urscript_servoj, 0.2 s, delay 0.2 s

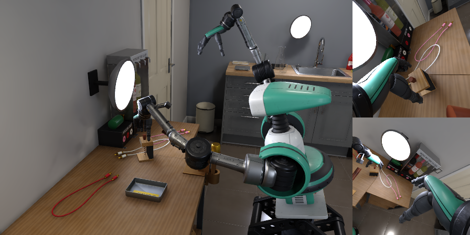R joints 168 30 -88 49 -83 114 -158, 470 -243 506, 0 0 -100, 100 0 0, 96, tips 15 -12 123, 21 106 124, 4 106 125, -13 107 122, -28 104 102. L joints 110 10 -62 45 83 -78 -19, 707 13 138, 0 0 -100, -61 79 0, 94, tips 15 8 124, 21 -101 125, 4 -101 125, -12 -102 122, -28 -102 104. Torso joints 131. Base. Camera 140 1144 720, 32 -87 -37, -94 -35 2
servoj([2.9239, 0.5185, -1.5364, 0.8606, -1.4429, 1.9935, -2.7658]) # right
rq_move(0) # right
set_thumb([0.015, -0.012, 0.123]) # right
set_index([0.021, 0.106, 0.124]) # right
set_middle([0.004, 0.106, 0.125]) # right
set_ring([-0.013, 0.107, 0.122]) # right
set_little([-0.028, 0.104, 0.102]) # right
servoj([1.9183, 0.1722, -1.0748, 0.7879, 1.4553, -1.3535, -0.3274]) # left
rq_move(5) # left
set_thumb([0.015, 0.008, 0.124]) # left
set_index([0.021, -0.101, 0.125]) # left
set_middle([0.004, -0.101, 0.125]) # left
set_ring([-0.012, -0.102, 0.122]) # left
set_little([-0.028, -0.102, 0.104]) # left
set_torso([0.131])
set_base([0.000, 0.000, 0.0000])

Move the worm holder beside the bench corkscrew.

servoj([1.8485, 0.1816, -1.0832, 0.8299, 1.4262, -1.2988, -0.3188]) # left
rq_move(11) # left
set_thumb([0.015, 0.006, 0.124]) # left
set_ring([-0.013, -0.101, 0.122]) # left
set_little([-0.028, -0.101, 0.104]) # left
